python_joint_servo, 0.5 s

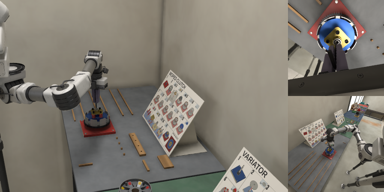R joints 58 99 -76 124 -75 97 11, 625 32 158, 0 0 -100, 83 -55 0, 5. Torso joints 644. Base. Camera 347 -1602 903, 28 87 -40, 95 -30 3
arm.servo_j([1.016, 1.723, -1.319, 2.156, -1.306, 1.693, 0.192])
arm.gripper.move(0.005)
torso.move(0.644)
base.move(0.000, 0.000, 0.000)

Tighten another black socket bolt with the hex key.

arm.servo_j([0.992, 1.707, -1.300, 2.199, -1.302, 1.704, -0.821])
arm.gripper.move(0.000)
